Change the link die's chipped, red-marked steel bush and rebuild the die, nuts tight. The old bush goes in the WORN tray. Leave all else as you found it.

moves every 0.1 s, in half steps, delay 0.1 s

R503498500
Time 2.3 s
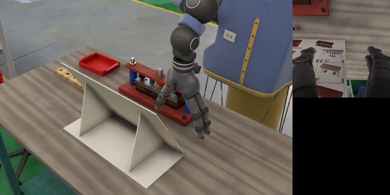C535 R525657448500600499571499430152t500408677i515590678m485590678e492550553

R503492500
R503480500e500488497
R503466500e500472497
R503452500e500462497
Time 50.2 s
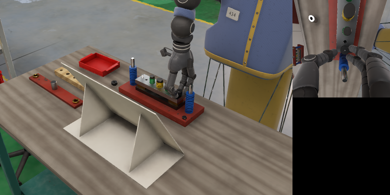C535 R528671505500600500568500573029t500478675i515532679m485528678e462541580

R523500549t500495501m500490498
R539498529
R538496500m500498500
R536498485
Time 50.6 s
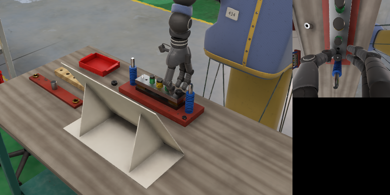C535 R529671513500600500568501573035t500468677i515527678m485526678e461541582

R539500482e515498470
R536500485t500511498
R528498485t500514498
R489498476t500515497
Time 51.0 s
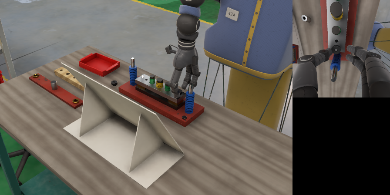C535 R535671509499600500568501573039t500465678i515526678m485526678e464540576

R450498469t500512497
R437498491e476510538
R452498518t500497501e476504546
R490498540t500494501e483500539
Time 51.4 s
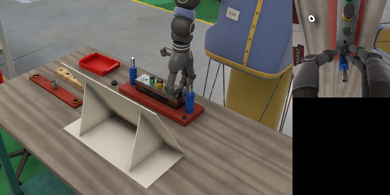C535 R527671505500600500568500573029t500478675i515532679m485528679e462542580

R523500549m500491498e492500520
R538498527t500497501e504496496
R535496500
R535498486m500501500
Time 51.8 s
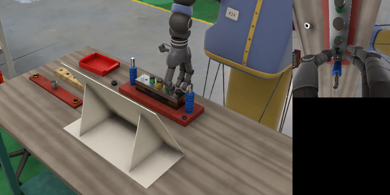C535 R529671513500600499568501573033t500471677i515527678m485526678e460541584

R539498482t500506499m500501500
R539500485t500510498
R528500485t500513497
R489498476t500514497
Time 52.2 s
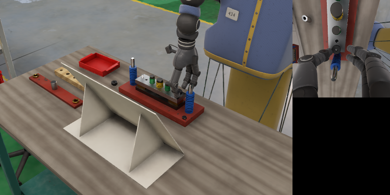C535 R536671509499600500568501573040t500465678i515526678m485527678e464540576

R450498469t500512497e486508517
R439498489t500505499
R452498518t500498500
R489498541t500495501m500499500
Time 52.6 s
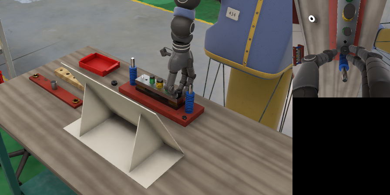C535 R528671505500600500568500573030t500478675i515532679m485528678e462541580

R523498549t500495501m500491499
R538498527m500493499
R538498500m500498500e512494478
R536498485e516494471
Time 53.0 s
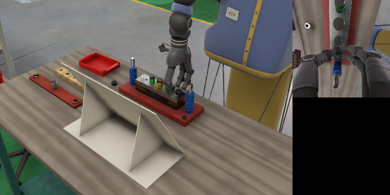C535 R529671513500600499568501573033t500471677i515527678m485527678e460541584

R536498485t500506499
R527498492t500511498
R516498501t500514498
Rt500515497
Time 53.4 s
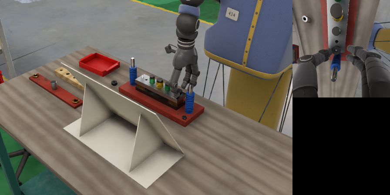C535 R534671510499600500568501573041t500462678i515526678m485526678e463540578

Rt500517497
R506500505t500518496
R517500499t500520495
R520498491t500521495
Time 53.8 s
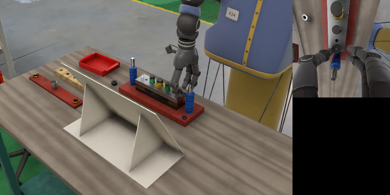C535 R534671509500600499568501573040t500464678i515526678m485526678e463540578

R488498478t500520494
R450498472t500517495e485510516
R438498493t500508497e477508536
R451498520t500499500e475506547
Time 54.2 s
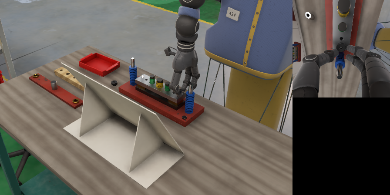C535 R531671505500600500568500574021t500483673i515528679m485526678e463541577

R489498541t500489503e483504539
R521500547t500487503m500492498e492498520
R536498526t500490503
R537496499
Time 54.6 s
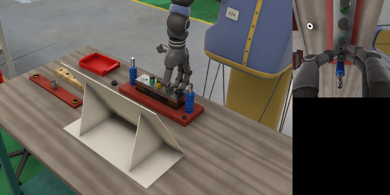C535 R528671513500600499568500573030t500474676i515527678m485527678e460540584

R536498485
R538500483
R536500485t500510498m500501500
R526500486t500513498
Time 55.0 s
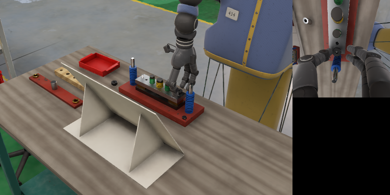C535 R534671509499600499568501573041t500463678i515526678m485526678e464540577

R487500476t500513498e497508497
R451500468501504499500t500510498e486512515
R448498479501516499500e481512523
R473500499500530500500t500498500e484510520
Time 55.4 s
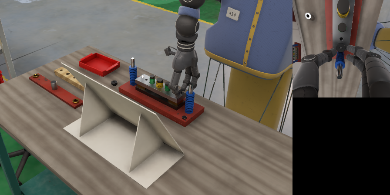C535 R530671504500600501570499572030t500477676i515531679m485527678e463541578

R498500511499538501500t500495501i500492498
R515502519499536501500i500490498
R515500514499524501500i500491498m500499501
R507498507i500497499m500499500
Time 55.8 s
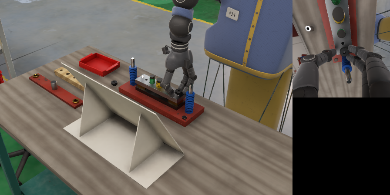C535 R528672507500600500584500554032t500473676i515528678m485527678e461542580

Ri500501500
hold
R503498503501496501500
R499498510501482501500
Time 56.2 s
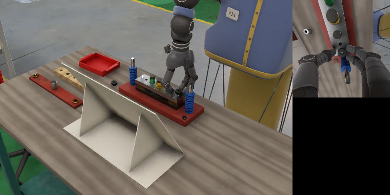C535 R529672508500600500586500550031t500473677i515525678m485526678e461542580

R496498519500468500500
R495498526500462500500e491496524
R499498527500464500500e495492523
R515496514500478500500e502496504
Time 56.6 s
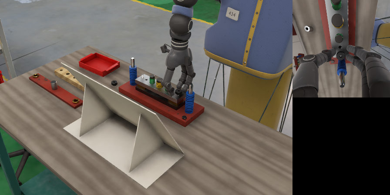C535 R528672511500600500575500566031t500473677i515526678m485526678e460541583

R530494498
R536494488
R540496480
R539498482t500510497
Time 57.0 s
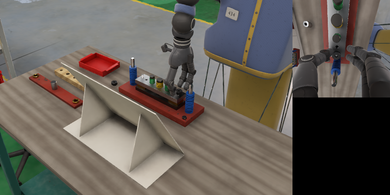C535 R531671512499600500569501573040t500464678i515526678m485526678e462540581

R531498482t500514497
R492498473t500516496
R454498467500502500500t500514497e486510515
R450498480500516500500t500506498e484508523
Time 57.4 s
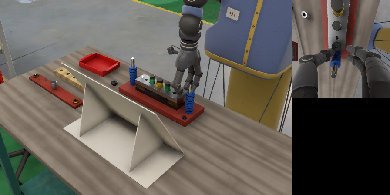C535 R533671506499600500568500573029t500474676i515526678m485526678e463541577

R473498499500530500500t500498501e484512520
R496500513500538500500t500495502i500493499e488508516
R513502521499538501500t500495502i500491498e493506507
R515500514499524501500t500497501i500493498e494506503
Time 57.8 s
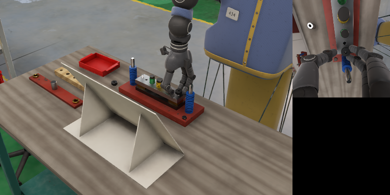C535 R528671506500600500583499556031t500474676i515529679m485527678e461542580

R509500505i500498499e496506502
Rt500499500i500501500e499506501
Ri500502501
R503496503501496501500
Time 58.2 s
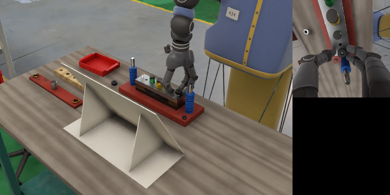C535 R529672508500600500586500551031t500473677i515525677m485527678e461542580

R500496508501484501500
R496498516500470500500
R494498524500462500500
R499498527500464500500
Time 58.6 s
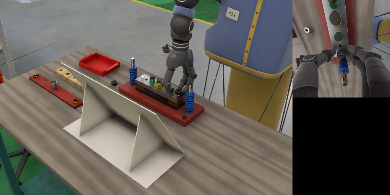C535 R528672509500600500580500560032t500472677i515527678m485527678e461542581

R516496515500478500500
R531494499
R536494488e515494473
R540496480t500505499e516494471
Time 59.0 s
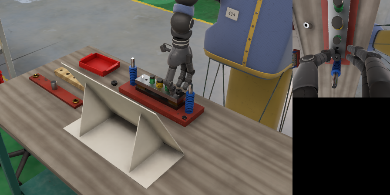C535 R530671513499600500568500573039t500465678i515527678m485527678e462540581

R539498482t500510498
R531498482t500514497
R491496475t500517496
R452498466500502500500t500514496
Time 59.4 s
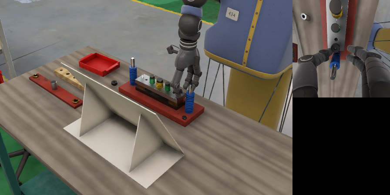C535 R536671508499600500568500573039t500465678i515527678m485527678e465540576

R450498480500516500500
R473500499500530500500t500498501e484508520
R498500514499538501500t500494502i500492498e489506514
R515502519499538501500i500491498e492506509
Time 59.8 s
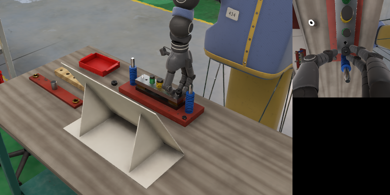C535 R527671505500600501578499562031t500477675i515533679m485528678e461542580

R513502515500524500500i500492498
R507498507i500498500
Ri500501500
hold
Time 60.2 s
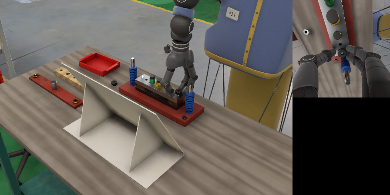C535 R529672508500600500586500551031t500473676i515524677m485527678e461542580

Rt500504500i500497500m500496500
R504500498499500501500m500490500
R504502498t500504500m500495500
Rt500504500i500496500m500495500
Rt500504500i500496500m500497500
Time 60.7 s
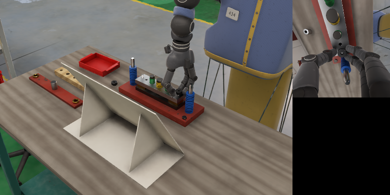C535 R529672508500600500586500551023t500476676i515522678m485520678e461542580

Rt500504500i500496500
R503498500500494500500t500501500i500499500m500499500
R504498498500460500500t500504498i500498499m500496498
R504498498500424500500t500507497i500495498m500494497e506492500
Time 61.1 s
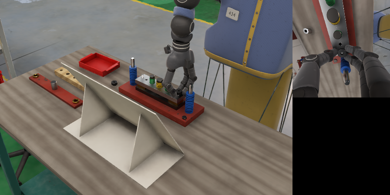C535 R529672508500600500583500555019t500478677i515520678m485520678e461542580

R504496498500408500500t500508497
R503494500500412500500i500494498
R501490501500446500500m500497499
R501486501500482500500
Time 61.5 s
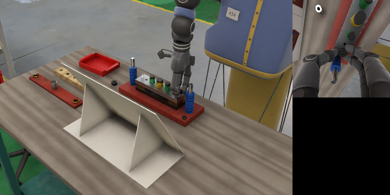C535 R530672507500600500535500594017t500479676i515520678m485517677e462540579

R501478501e506482511
R501470501m500496499e506480514
R503476500
Rt500504499i500497499m500498500
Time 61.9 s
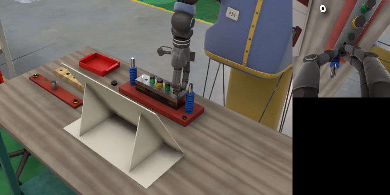C535 R529668508500600500532500595017t500479676i515519678m485518677e463537582

hold
Rt500504498m500497499
R503494500
R499480499
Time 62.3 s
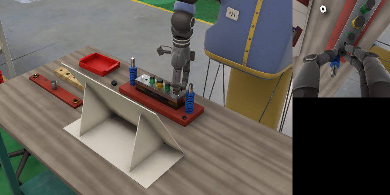C535 R529668507500600500532500595018t500479676i515520678m485518678e464537582

R493464493t500503499i500497499m500498499
R488450478499504501500
R486448462501508501500i500498499
R497462439501512501500
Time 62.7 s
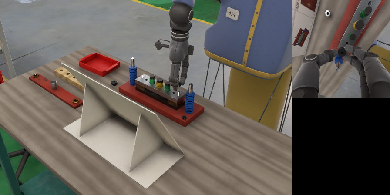C535 R527660504500600499534501594018t500479676i515520678m485518678e464534584

R509478418500516500500e530496448
R523500406500518500500e535508425
R533518404499516501500e536520413
R540532405499516501500i500497499e535532407
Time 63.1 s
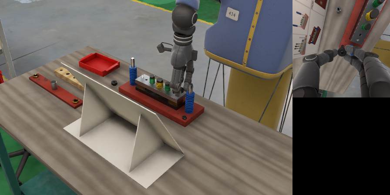C535 R529657486500600501545499589018t500479676i515520678m485518678e471532573

R543540408499516501500t500504499e537538408
R541546412499516501500e537544411
R544552415497516500500e537548414
R544556418497514500500
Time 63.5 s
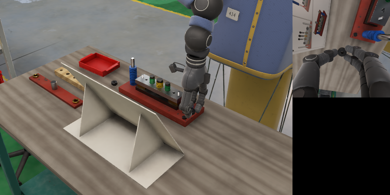C535 R539668464500600501557499582018t500479676i515520678m485519678e482542548

R543560422496514502500
R543566428496514502500
R539568435499514501500
R530562451499512501500
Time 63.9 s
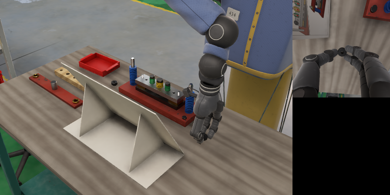C535 R546680450500600501564500577018t500479676i515520678m485519678e489551535

R522554468497508500500e519546463
R511540486e507530481
R506528497
hold
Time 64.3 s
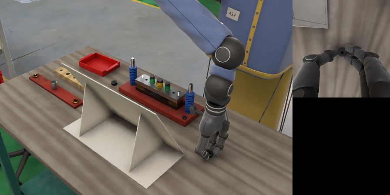C535 R550691443500600501568500574018t500479676i515520678m485519678e494560526

R503502503
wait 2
Rt500502500i500499500
R501504501t500499500i500499500m500499500
Rt500498500i500502500m500502500
Rt500497500i500503500m500503500
Rt500496500i500505500m500505500
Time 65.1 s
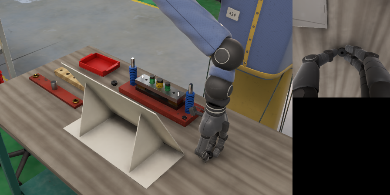C535 R550692444500600500568500574019t500478676i515521677m485519677e494561526

Rt500490501i500509501m500511501
Rt500479501i500520501m500522501
Rt500468500i500531500m500533500
Rt500459498i500541498m500542498
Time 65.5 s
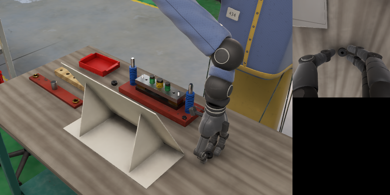C535 R549692443500600500568500574043t500466676i515531678m485531677e494561526

Rt500466497i500542496m500542496
Rt500488500i500533495m500533495
Rt500503502i500520496m500520496
Rt500508502i500493502m500493502
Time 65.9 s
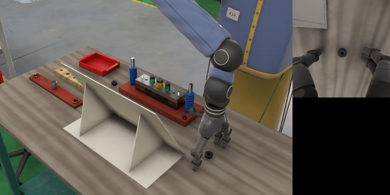C535 R549692444500600500568500574124t500432675i515579673m485579673e494561526

Rt500508502i500483505m500483505
R504490501t500507501i500481504m500481504
R504474501t500506501i500489502m500489502
R499446504t500499500
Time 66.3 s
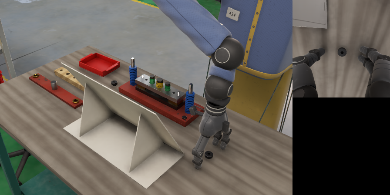C535 R550690444500600500568500574099t500440677i515562678m485562677e494560527

R495420514t500499501i500492501m500491501
R488406530t500516500i500480500m500480500
R480406547t500500499i500501500m500501500e476440554
R472414565t500497499i500506500m500506500e468440566
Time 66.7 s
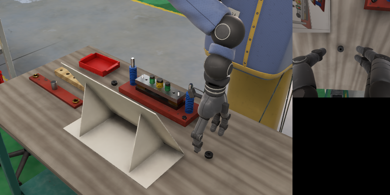C535 R547671450500600499568501574078t500448677i515549678m485549678e490548536

R466426577e460448575
R463438586
R460446592
R458456595
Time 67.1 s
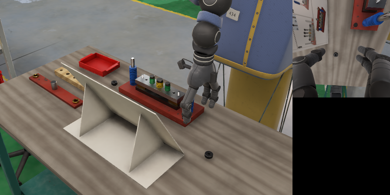C535 R540659465500600499568501574097t500439677i515559678m485559678e483539550

R456464599e450476591
R456470599e453480593
R456478602e452488595
R456486602e453496596
